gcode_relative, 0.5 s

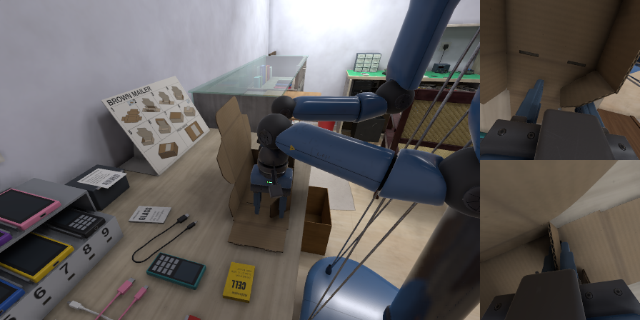R 460 -108 838, 28 -5 -96, -9 -100 3, 7. L 371 134 852, 2 0 -100, -99 -15 -2, 53. Base. Camera 266 568 1266, 34 -79 -51, -93 -37 -3

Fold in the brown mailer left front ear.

T1 G91 G1 X0.0 Y0.0 Z0.0 A0.0 B0.0 C0.0 S0.0
T2 G91 G1 X21.1 Y-48.7 Z5.2 A-0.3 B3.2 C-0.2 S52.4
